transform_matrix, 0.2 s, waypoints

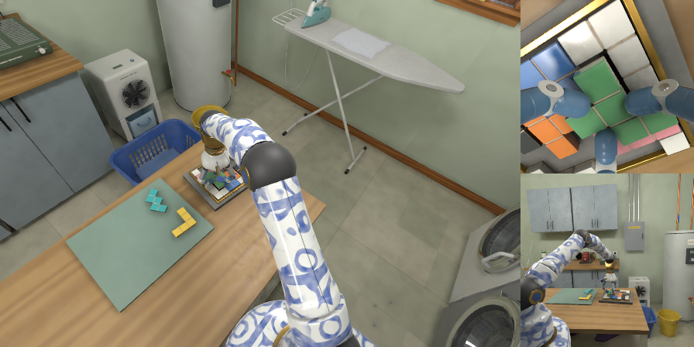R 577 -255 43, -1 1 -100, 93 37 -1, 29, tips 0 -23 132, 21 11 133, -19 10 133. Base. Camera 175 130 805, 32 -52 -79, -78 -62 9
matrix: -0.373 0.928 -0.012 0.577 0.928 0.373 0.007 -0.255 0.011 -0.008 -1.000 0.043; gripper: 0.029; thumb: 0.000 -0.023 0.132; index: 0.021 0.011 0.133; middle: -0.019 0.010 0.133
base: 0.000 0.000 0.000

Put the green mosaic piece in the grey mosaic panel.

matrix: -0.382 0.924 0.007 0.579 0.924 0.381 0.025 -0.254 0.020 0.016 -1.000 0.041; gripper: 0.015; thumb: 0.000 -0.019 0.130; index: 0.012 0.006 0.128; middle: -0.010 0.007 0.128
